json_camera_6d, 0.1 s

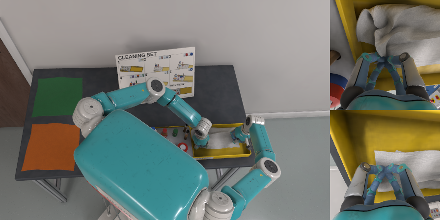R 378 159 1491, -22 47 86, -78 -61 14, 1, tips 0 -8 117, 5 0 116, 0 7 117, -5 0 116. L 185 180 1462, 6 48 87, 60 -72 35, 1, tips 0 6 117, 9 0 117, 0 -8 118, -5 0 117. Base. Camera 2167, 8 -48 -87
{"right": {"position": [0.378, 0.159, 1.491], "rotation": [-0.588, 0.637, -0.498, -0.778, -0.613, 0.136], "gripper": 0.001, "thumb": [0.000, -0.008, 0.117], "index": [0.005, 0.000, 0.116], "middle": [0.000, 0.007, 0.117], "ring": [-0.005, 0.000, 0.116]}, "left": {"position": [0.185, 0.180, 1.462], "rotation": [-0.796, -0.505, 0.334, 0.602, -0.717, 0.351], "gripper": 0.001, "thumb": [0.000, 0.006, 0.117], "index": [0.009, 0.000, 0.117], "middle": [0.000, -0.008, 0.118], "ring": [-0.005, 0.000, 0.117]}, "base": [0.000, 0.000, 0.000]}

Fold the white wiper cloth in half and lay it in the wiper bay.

{"right": {"position": [0.379, 0.158, 1.493], "rotation": [-0.589, 0.637, -0.498, -0.778, -0.613, 0.136], "gripper": 0.014, "thumb": [0.000, -0.015, 0.121], "index": [0.011, 0.000, 0.121], "middle": [0.000, 0.012, 0.121], "ring": [-0.011, 0.000, 0.121]}, "left": {"position": [0.183, 0.180, 1.465], "rotation": [-0.796, -0.506, 0.331, 0.602, -0.717, 0.352], "gripper": 0.000, "thumb": [0.000, -0.001, 0.112], "index": [-0.011, 0.000, 0.105], "middle": [0.000, 0.011, 0.106], "ring": [0.012, 0.000, 0.106]}, "base": [0.000, 0.000, 0.000]}
